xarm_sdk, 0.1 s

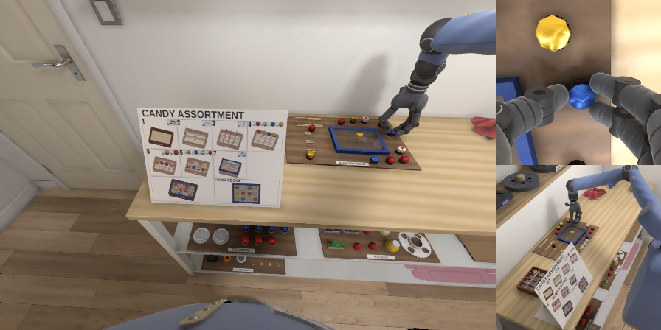R 868 -543 36, 0 -9 -100, -11 -99 9, 20, tips 0 -21 177, 15 20 178, -15 22 178. Base. Camera 135 2 555, 66 8 -74, 11 -99 -1
arm.set_servo_cartesian([868.1, -542.7, 36.0, 175.1, -0.3, -6.2])
arm.set_gripper_position(111)
arm.move_thumb(0.0, -21.1, 176.7)
arm.move_index(15.2, 20.3, 178.4)
arm.move_middle(-15.2, 22.1, 177.9)
base.move(0.0, 0.0, 0.0)

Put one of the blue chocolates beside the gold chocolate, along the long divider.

arm.set_servo_cartesian([868.2, -542.7, 35.8, 175.1, -0.3, -6.2])
arm.set_gripper_position(17)
arm.move_thumb(0.0, -13.0, 173.6)
arm.move_index(15.2, 13.7, 175.9)
arm.move_middle(-15.2, 16.4, 175.8)
base.move(0.0, 0.1, 0.0)
